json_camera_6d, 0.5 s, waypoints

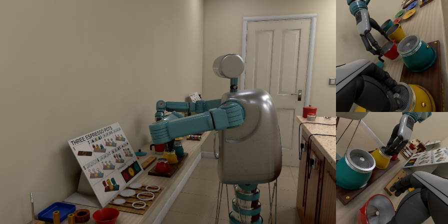R -53 171 1784, -1 99 16, -18 16 -97, 87, tips 15 -5 125, 24 98 126, 6 97 126. L 7 214 1572, -1 99 15, 46 14 -88, 7, tips 15 -34 125, 24 -57 126, 6 -55 126. Base. Camera 551, 0 -99 -16
{"right": {"position": [-0.053, 0.171, 1.784], "rotation": [0.984, 0.033, -0.175, -0.179, 0.155, -0.972], "gripper": 0.087, "thumb": [0.015, -0.005, 0.125], "index": [0.024, 0.098, 0.126], "middle": [0.006, 0.097, 0.126]}, "left": {"position": [0.007, 0.214, 1.572], "rotation": [0.889, -0.064, 0.454, 0.459, 0.137, -0.878], "gripper": 0.007, "thumb": [0.015, -0.034, 0.125], "index": [0.024, -0.057, 0.126], "middle": [0.006, -0.055, 0.126]}, "base": [0.000, 0.000, 0.000]}

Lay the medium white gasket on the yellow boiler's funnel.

{"right": {"position": [-0.053, 0.172, 1.784], "rotation": [0.984, 0.033, -0.175, -0.178, 0.155, -0.972], "gripper": 0.087, "thumb": [0.015, -0.004, 0.125], "index": [0.024, 0.098, 0.126], "middle": [0.006, 0.097, 0.125]}, "left": {"position": [0.007, 0.214, 1.573], "rotation": [0.888, -0.068, 0.455, 0.460, 0.139, -0.877], "gripper": 0.013, "thumb": [0.015, -0.033, 0.124], "index": [0.024, -0.061, 0.126], "middle": [0.007, -0.061, 0.126]}, "base": [0.000, 0.000, 0.000]}
